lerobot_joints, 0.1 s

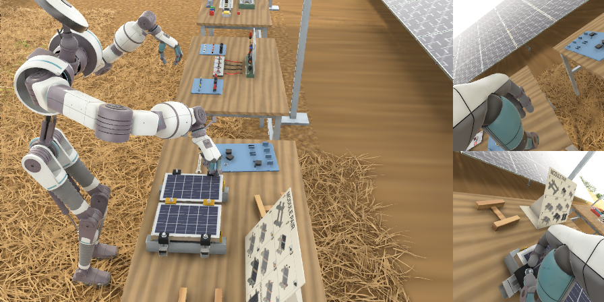R joints 118 44 -117 107 58 -88 124, 724 -269 115, -1 0 -100, 55 -84 0, 8, tips 23 38 133, 26 77 136, 9 56 79. L joints 4 56 49 133 69 -97 14, 444 524 290, 0 0 -100, -100 0 0, 40, tips 21 -28 153, 33 -89 155, 9 -88 155. Torso joints 504. Base. Camera 807 -1739 1232, -1 83 -56, 100 3 2
{"right_j1.pos": 118.5, "right_j2.pos": 44.4, "right_j3.pos": -117.0, "right_j4.pos": 106.6, "right_j5.pos": 58.2, "right_j6.pos": -87.9, "right_j7.pos": 124.1, "right_grip.pos": 7, "right_thumb_x.pos": 22.9, "right_thumb_y.pos": 38.3, "right_thumb_z.pos": 132.5, "right_index_x.pos": 26.2, "right_index_y.pos": 77.4, "right_index_z.pos": 135.7, "right_middle_x.pos": 8.8, "right_middle_y.pos": 55.9, "right_middle_z.pos": 79.4, "left_j1.pos": 3.8, "left_j2.pos": 55.8, "left_j3.pos": 48.8, "left_j4.pos": 132.7, "left_j5.pos": 69.1, "left_j6.pos": -96.6, "left_j7.pos": 14.2, "left_grip.pos": 34, "left_thumb_x.pos": 21.0, "left_thumb_y.pos": -28.1, "left_thumb_z.pos": 153.2, "left_index_x.pos": 33.4, "left_index_y.pos": -88.8, "left_index_z.pos": 154.7, "left_middle_x.pos": 8.6, "left_middle_y.pos": -88.1, "left_middle_z.pos": 154.7, "t1.pos": 503.7, "forward.pos": 0.0, "left.pos": 0.0, "turn_left.pos": 0.0}

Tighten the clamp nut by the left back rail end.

{"right_j1.pos": 120.1, "right_j2.pos": 50.1, "right_j3.pos": -119.3, "right_j4.pos": 111.2, "right_j5.pos": 49.6, "right_j6.pos": -74.4, "right_j7.pos": 107.0, "right_grip.pos": 14, "right_thumb_x.pos": 23.9, "right_thumb_y.pos": 31.3, "right_thumb_z.pos": 133.5, "right_index_x.pos": 25.6, "right_index_y.pos": 84.1, "right_index_z.pos": 135.2, "right_middle_x.pos": 8.8, "right_middle_y.pos": 53.8, "right_middle_z.pos": 88.8, "left_j1.pos": 3.7, "left_j2.pos": 55.8, "left_j3.pos": 48.8, "left_j4.pos": 132.7, "left_j5.pos": 69.0, "left_j6.pos": -96.6, "left_j7.pos": 14.2, "left_grip.pos": 33, "left_thumb_x.pos": 21.1, "left_thumb_y.pos": -28.2, "left_thumb_z.pos": 153.2, "left_index_x.pos": 33.4, "left_index_y.pos": -89.0, "left_index_z.pos": 154.8, "left_middle_x.pos": 8.6, "left_middle_y.pos": -88.0, "left_middle_z.pos": 154.7, "t1.pos": 504.2, "forward.pos": 0.0, "left.pos": -0.1, "turn_left.pos": 0.0}
